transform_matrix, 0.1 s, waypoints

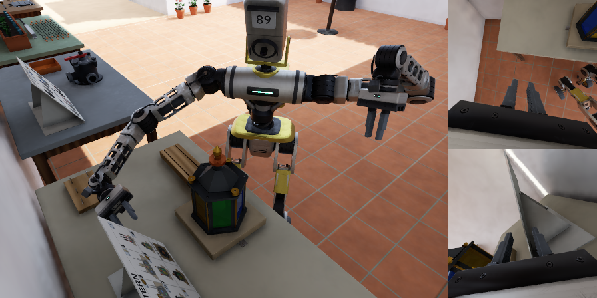R 608 -342 147, 61 79 -6, 67 -55 -50, 40. L 347 340 388, 39 0 -92, -65 -71 -27, 20. Base. Camera 1100 78 873, -77 -18 -62, -21 98 -1
right matrix: 0.426 0.666 0.612 0.608 -0.269 -0.553 0.789 -0.342 0.864 -0.501 -0.057 0.147; gripper: 0.040
left matrix: 0.650 -0.653 0.389 0.347 -0.708 -0.706 -0.003 0.340 0.276 -0.273 -0.921 0.388; gripper: 0.020
base: 0.000 0.000 0.000

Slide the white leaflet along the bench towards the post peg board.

right matrix: 0.428 0.665 0.612 0.611 -0.268 -0.553 0.789 -0.339 0.863 -0.501 -0.058 0.141
left matrix: 0.650 -0.653 0.389 0.346 -0.708 -0.706 -0.003 0.341 0.276 -0.273 -0.921 0.389
